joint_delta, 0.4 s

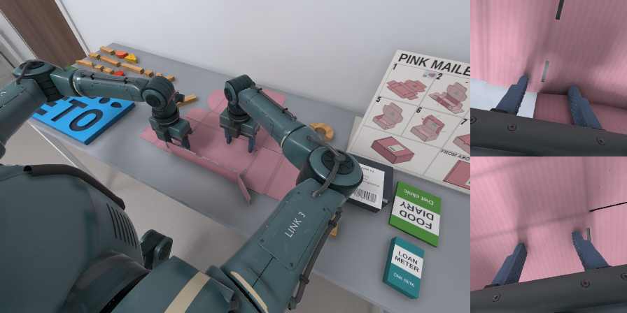R joints 82 18 -88 77 82 -88 60, 519 -56 775, 1 0 -100, -2 -100 0, 69. L joints 81 36 -88 109 82 -89 73, 413 111 780, 0 0 -100, -1 -100 1, 60. Torso joints 262. Base. Camera 114 -257 1303, 53 29 -80, 46 -89 -1

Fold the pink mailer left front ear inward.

R488495488492493506496501 L504529509457511499428500 T499 B500500500
